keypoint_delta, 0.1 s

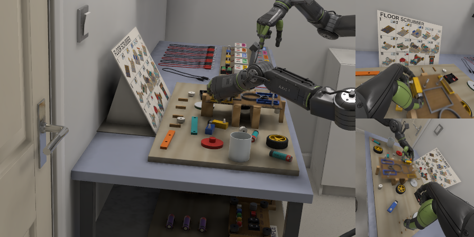R 366 401 2001, 0 100 0, -78 0 -63, 49, tips 15 3 124, 15 91 125, 6 44 74, -10 40 66, -21 40 59. L 176 512 1703, 7 66 75, 100 -1 -9, 40, tips 13 -9 124, 15 -84 125, 6 -45 63, -10 -43 56, -22 -42 51. Base. Camera 1453, 2 34 94, 100 -6 0

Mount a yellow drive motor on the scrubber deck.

R500500500497500497504500502t500500500m500500500r500499500l500500500 L501510491483487513513485510t502482499i501517498m500500500r500500500l501501501 B500500500
